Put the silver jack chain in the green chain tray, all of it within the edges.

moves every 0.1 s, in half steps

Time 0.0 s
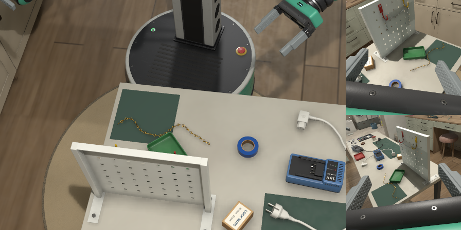C559 R363782488575519437436499423110e345845573 L536799472423536446455529584110e609843557

R497504497 L497504497500500500497
L492504494498500499500
L488508488496500498491
L480518481490500498500
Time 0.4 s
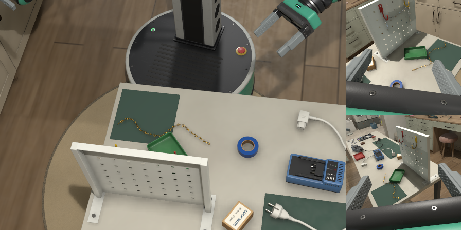C559 R363782488575519437436499423110e345845573 L534800470424535446455531584099e608843557

L468528472484500498487
L454540459476500495500
L443548448473500491486
R494504498 L432550444470500488500
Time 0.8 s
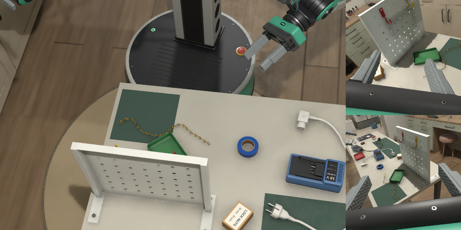C559 R363782488575519437436499423110e345845573 L524809462425529440457548577072e605848555

L423548440471498486489
L415542439473496482500e477510467
R497502497 L410534439477496477490e471506449
L408528440483496473500e459504436
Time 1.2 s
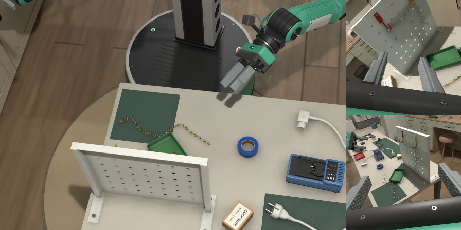C559 R363782488575519437436499423110e345845573 L506818450431528433465568565051e598849544

L410522441488494471492e445506428
L406512444491492470500
L406506446494490467494
L407498448497488464500
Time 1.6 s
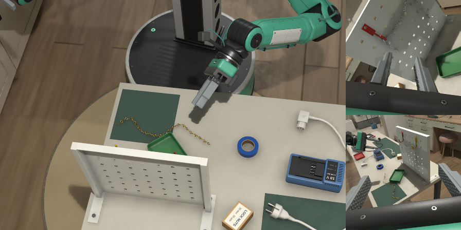C559 R363782488575519437436499423110e345845573 L486820439442539428479578559037e581851524

L410494452500488463493
L409490454502488464500
L407490453504488465493
L411494453502488464500
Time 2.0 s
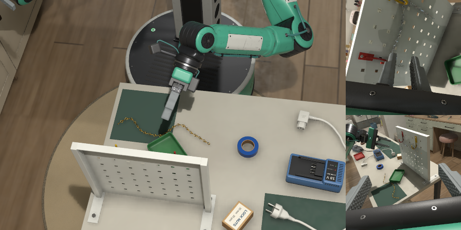C559 R363782488575519437436499423110e345845573 L466817429461552424497581558023e557844505

L417498449501490466495
L434508449500492474500
L458522450499496482500e467464475
L479526457498498488500e497470486
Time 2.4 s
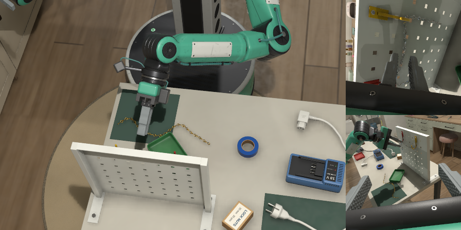C559 R362782488575519437436499423110e345845573 L454820419474558422509581557018e539835496

L493520469498498495500e507482494
L496514483499500497500
hold
L498504495
hold
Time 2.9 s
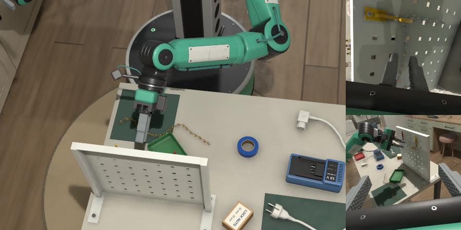C559 R363782488575519437436499423110e345845573 L453822417476557422510582557018e538833495

hold
hold
L500504496
L499506493
hold
hold
L500504496
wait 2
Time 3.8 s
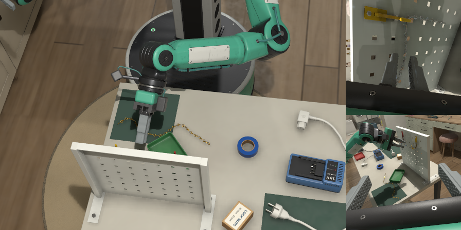C559 R363782488575519437436499423110e345845573 L453822416476557422510582557018e538833495

L498508490
L497514486
L495524476
L494530467
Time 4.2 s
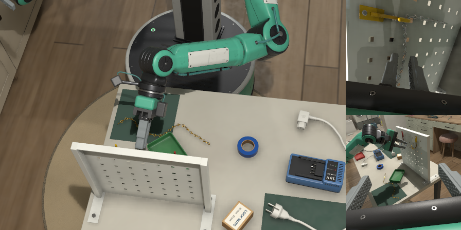C559 R363782488575519437436499423110e345845573 L452825413476557422510582557018e537833495

L493530465
L492526466e510492498
L492520473e518484494
L495514481e521484496
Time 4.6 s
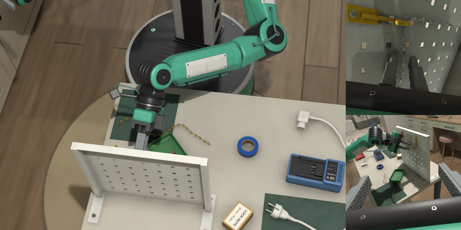C559 R363782488575519437436499423110e345845573 L451830407476557422510582557018e536832494

L498510488e520492499
Le519496501
hold
L500504496500500500482
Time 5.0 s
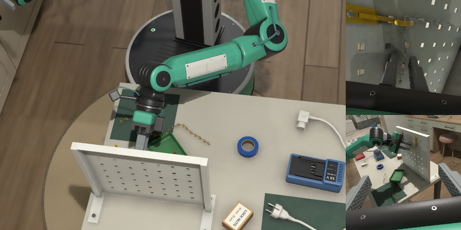C559 R363782488575519437436499423110e345845573 L451830407476557422510582557017e536831494

hold
hold
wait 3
L499496497
L499486497
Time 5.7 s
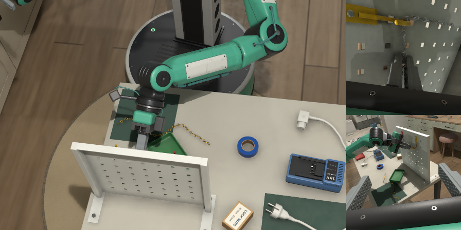C559 R363782488575519437436499423110e345845573 L451830407476557422510582557005e536830494

L500470500
L500456504501500503500
L500442506502498505500
L500432506505498509500
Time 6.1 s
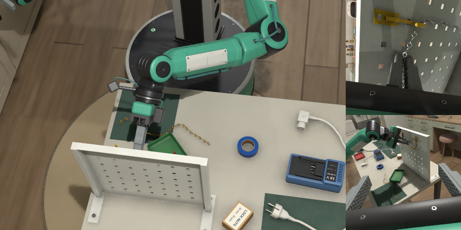C559 R363782488575519437436499423110e345845573 L451820408475557422508582557005e536826492

L500428506509496515500
L501422507511494522500
L501420507511494526500
L500418506511494526500
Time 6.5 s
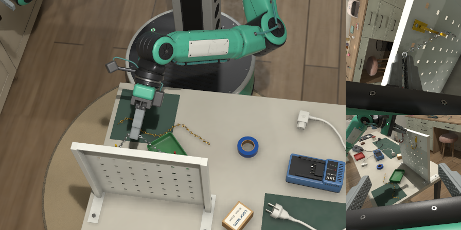C559 R363782488575519437436499423110e345845573 L451802410470559425494578563005e534820490

L501422507511494526500e497472492
L502432510513494527500
L508466512515494526500
L515502517518492525500
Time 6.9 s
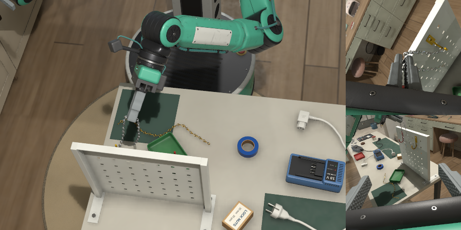C559 R362782488575519437436499423110e345845573 L452788413461559429477568569005e532816489

L525546523520492525500
L534574527522492526500
L545582532524492525500
L550574536524490525500e563570537
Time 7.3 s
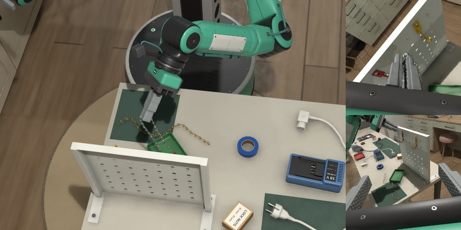C559 R363782488575519437436499423110e345845573 L460801420454562436460550577005e541828493

L547570532522490524500e557568541
L539574525522490524500
L524578514522490524500
L509580504519492521500
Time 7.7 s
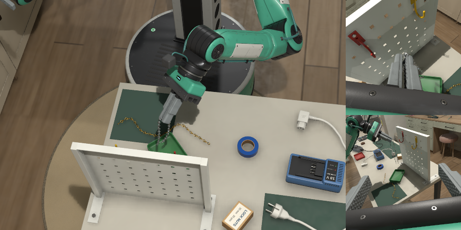C559 R363782488575519437436498423110e345845573 L468816427447563442447529580005e549842502

L501572498517492518500
L499558497514494514500
L499540497509496510500
L500526496504496506500
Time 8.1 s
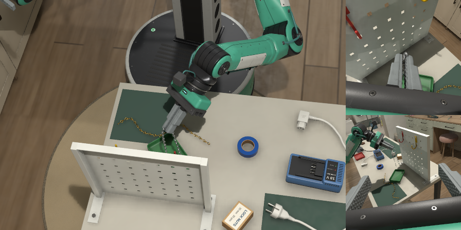C559 R363782488575519437436499423110e345845573 L469828427443562446441514579005e551850507

hold
L497506497
hold
hold
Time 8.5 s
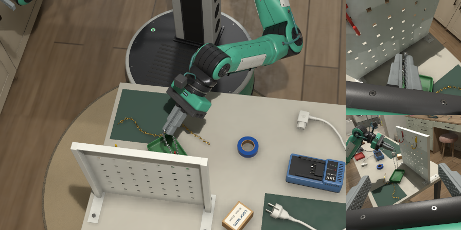C559 R363782488575519437436499423110e345845573 L469829427443562446440513579005e551851508

hold
hold
hold
hold
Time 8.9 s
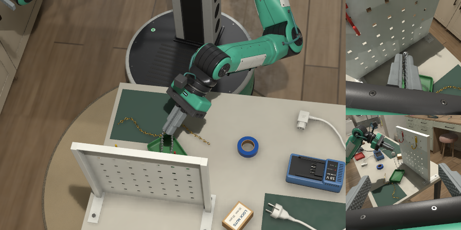C559 R363782488575519437436499423110e345845573 L469829427443562446440514579005e551851507

hold
hold
hold
hold
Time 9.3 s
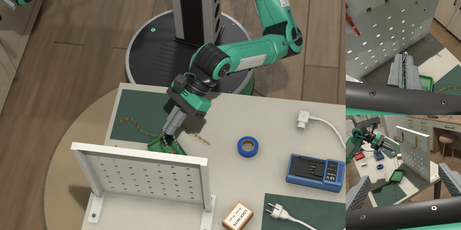C559 R363782488575519437436499423110e345845573 L469829427443562446440514579005e551851507

hold
hold
hold
hold
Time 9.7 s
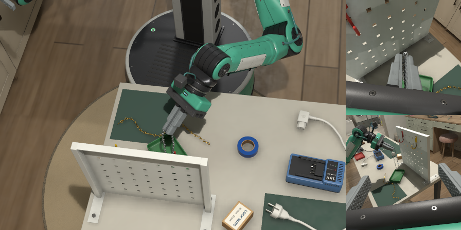C559 R363782488575519437436499423110e345845573 L469829427443562446440514579005e551851507

hold
hold
hold
hold
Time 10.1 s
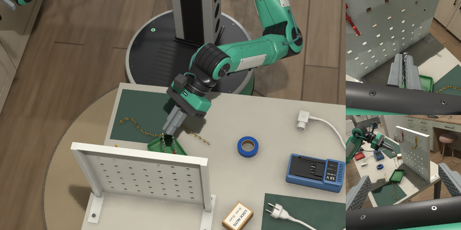C559 R363782488575519437436499423110e345845573 L469829427443562446440514579005e551851507

hold
hold
hold
hold
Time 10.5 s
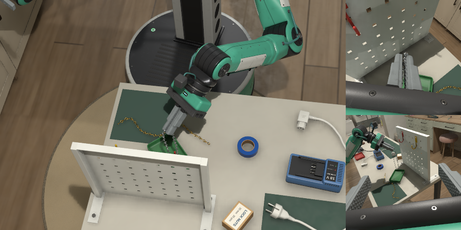C559 R363782488575519437436499423110e345845573 L469829427443562446440514579005e551851507

hold
hold
hold
hold
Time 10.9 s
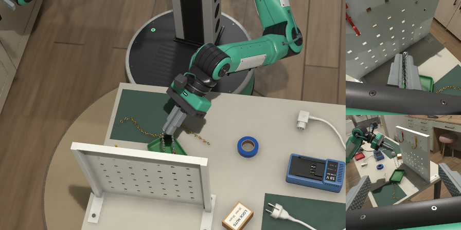C559 R363782488575519437436499423110e345845573 L469829427443562446440514579005e551851507

hold
hold
hold
hold
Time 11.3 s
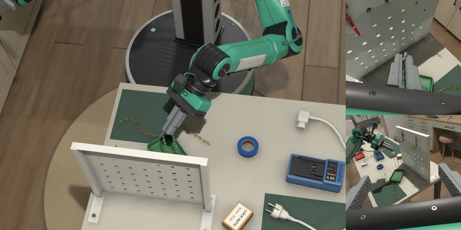C559 R363782488575519437436499423110e345845573 L469829427443562446440514579005e551851507

hold
hold
hold
hold
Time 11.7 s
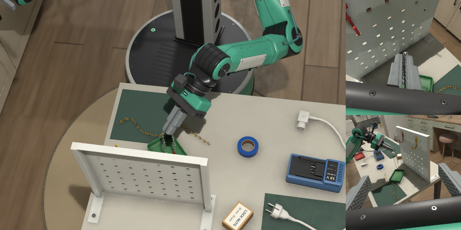C559 R363782488575519437436499423110e345845573 L469829427443562446440514579005e551851507

hold
hold
hold
hold
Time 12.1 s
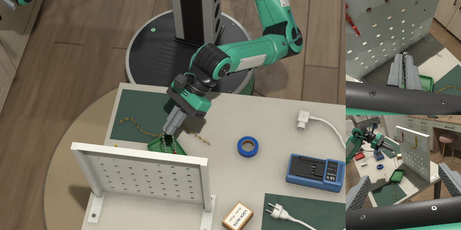C559 R363782488575519437436499423110e345845573 L469829427443562446440514579005e551851507

hold
hold
hold
hold
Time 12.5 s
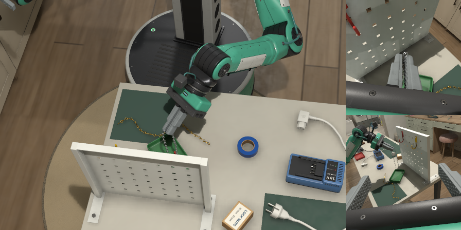C559 R363782488575519437436499423110e345845573 L469829427443562446440514579005e551851507

hold
hold
hold
hold
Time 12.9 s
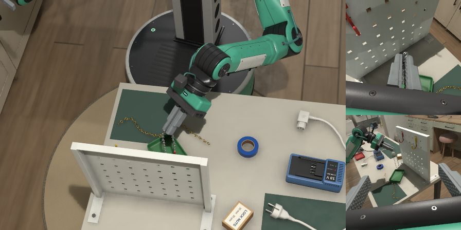C559 R363782488575519437436499423110e345845573 L469829427443562446440514579005e551851507

hold
hold
hold
hold
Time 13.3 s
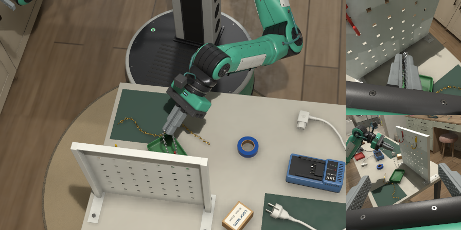C559 R363782488575519437436499423110e345845573 L469829427443562446440514579005e551851507

hold
hold
hold
hold
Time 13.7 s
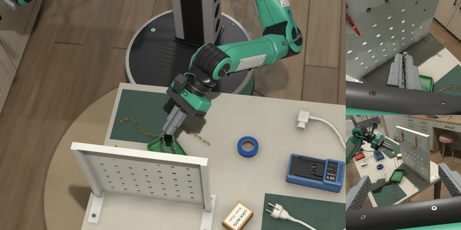C559 R363782488575519437436499423110e345845573 L469829427443562446440514579005e551851507

hold
hold
L500510496
L500520496e512512512
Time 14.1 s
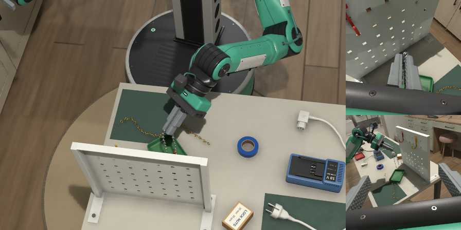C559 R363782488575519437436499423110e345845573 L469830427443562446440514579005e551851508

L500536496e514520519
L499548497
L497556497
L496558498
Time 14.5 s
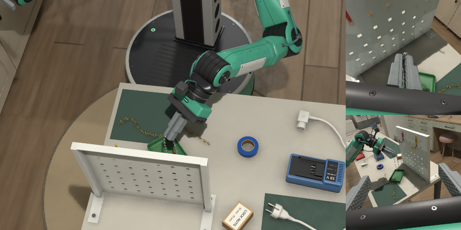C559 R363782488575519437436499423110e345845573 L469839427443562446440514579005e551855511

L494554504
L492550510
L487544516
L483542521
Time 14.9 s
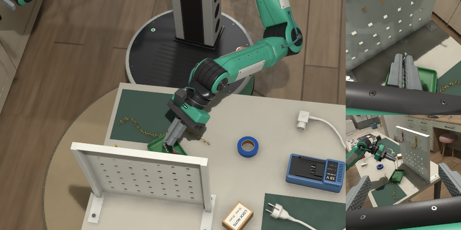C559 R363782488575519437436499423110e345845573 L467849430443562446440514579005e552860516

L482538523
L484538524
L484538524e509524530
L482538523
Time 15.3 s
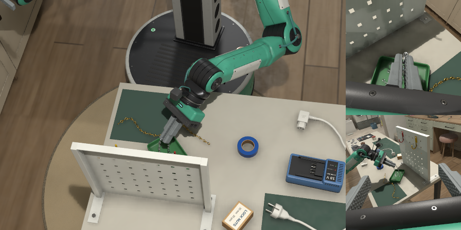C559 R363782488575519437436499423110e345845573 L463856436443562446440514579005e552865520

L484540517502500501500
L488544512
L497544503
L502542494
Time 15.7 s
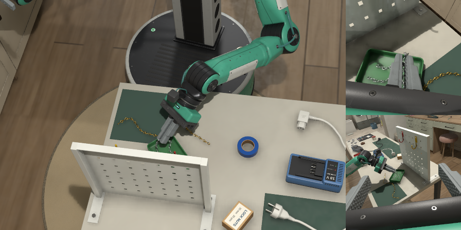C559 R363782488575519437436499423110e345845573 L461865439443562446440513579005e552868525

L506540485
L508538480
L510536480
L510536480
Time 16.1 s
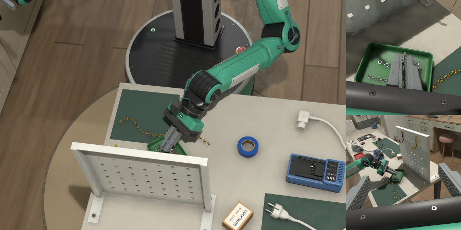C559 R363782488575519437436499423110e345845573 L463872436443562446440513579005e553869526

L509528484
L505522489
L501512492
L500508496
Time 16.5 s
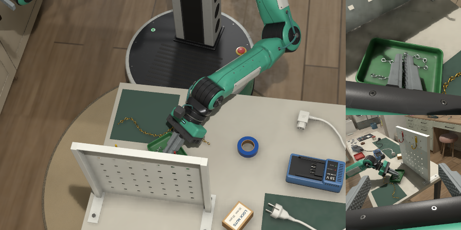C559 R363782488575519437436499423110e345845573 L464876434443562446440513579005e553870526

hold
hold
L500504496500500500530
hold
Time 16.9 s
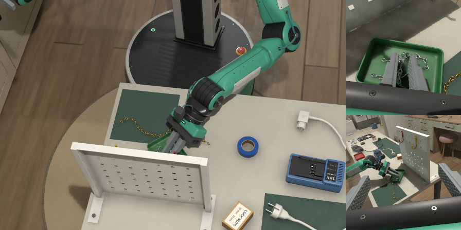C559 R363782488575519437436499423110e345845573 L464876434443562446440513579028e553870527

hold
hold
L501502498
L503496499
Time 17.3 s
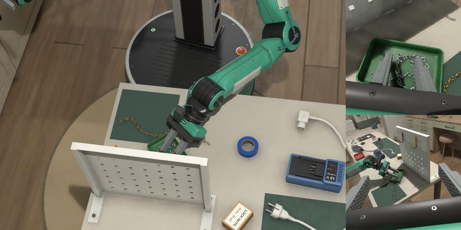C559 R363782488575519437436499423110e345845573 L464876434443562446440513579035e553870527

L504488502500500500508
L507474505
L510460508500500500509
L516442513e530488501
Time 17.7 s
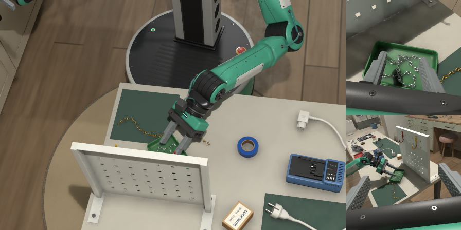C559 R363782488575519437436499423110e345845573 L466868436443562446440513579052e555868526

L520430515500500500510e531484498
L521424517e534480492
L521424517500500500506e532476490
L518436514e530478491
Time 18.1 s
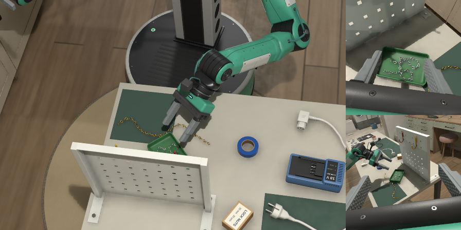C559 R363782488575519437436499423110e345845573 L471851440443562446440514579068e559864523

L512452512e524482495
L508468506
L504482502
L500494500
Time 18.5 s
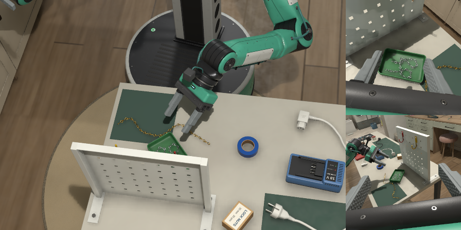C559 R363782488575519437436499423110e345845573 L473845442443562446440513579068e561862521

L499500497502502501503
hold
L500504496500500500500
hold
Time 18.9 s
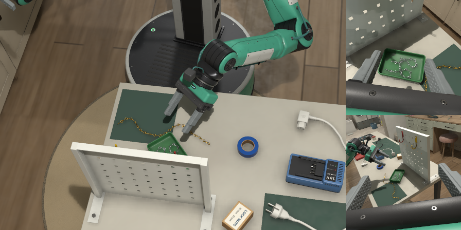C559 R363782488575519437436499423110e345845573 L473844442443562446440513579071e561861521

hold
hold
hold
hold
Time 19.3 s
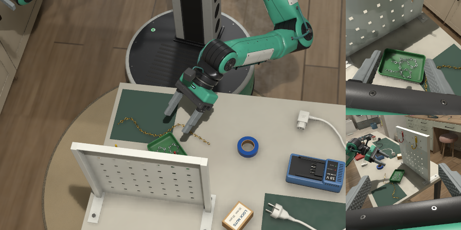C559 R363782488575519437436499423110e345845573 L473844442443562446440513579071e561861521

hold
